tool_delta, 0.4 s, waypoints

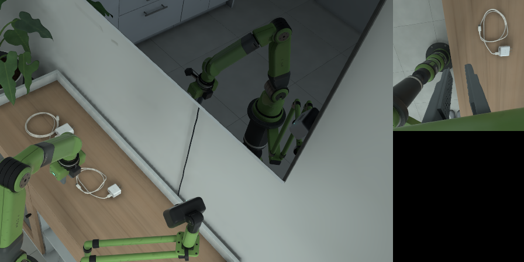R -219 1393 885, -10 99 11, 65 -2 76, 23. Camera 1637, 12 77 63, 99 -16 0

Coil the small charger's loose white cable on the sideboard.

R500495490501499500500
